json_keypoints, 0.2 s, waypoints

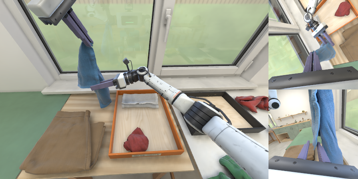R 546 207 208, -12 97 -22, 93 3 -36, 33. L 578 187 416, 45 -19 -87, -80 33 -49, 4. Base. Head 0 41. Camera 154 0 530, 75 0 -66, 0 -100 0
{"right": {"points": [559.7, 90.6, 234.3, 521.0, 205.9, 217.1, 570.1, 207.6, 198.2]}, "left": {"points": [523.3, 210.2, 520.7, 568.0, 191.1, 410.3, 587.2, 183.2, 422.0]}, "base": [0.0, 0.0, 0.000], "head": [0.001, 0.720]}

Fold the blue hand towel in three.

{"right": {"points": [559.9, 90.1, 234.6, 521.1, 205.4, 217.5, 570.2, 207.1, 198.5]}, "left": {"points": [523.0, 210.3, 520.7, 569.6, 190.5, 411.5, 585.6, 183.7, 421.4]}, "base": [0.0, 0.0, -0.001]}
